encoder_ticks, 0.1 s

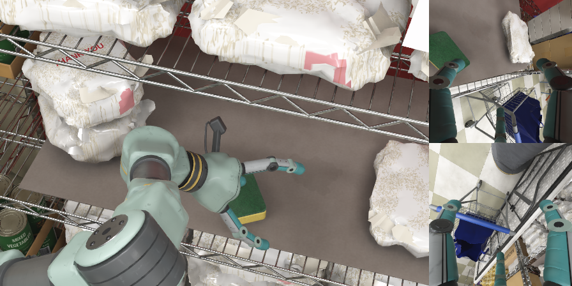R joints 123 -1 -87 69 -107 131 117, 447 69 231, 0 0 -100, 0 100 0, 142, tips 0 -82 147, 71 41 147, -71 41 147. L joints 131 -7 102 134 -41 -78 93, 403 532 143, 65 40 -64, 55 34 77, 136, tips 0 76 147, 65 -38 146, -66 -38 147. Torso joints 407. Camera 530 -162 1080, -19 63 -75, 96 29 0
3449,2039,1063,2829,830,3535,3377,142,0,-82,147,71,41,147,-71,41,147,3539,1964,3203,3568,1584,1158,3101,136,0,76,147,65,-38,146,-66,-38,147,407

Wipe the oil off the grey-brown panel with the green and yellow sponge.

done
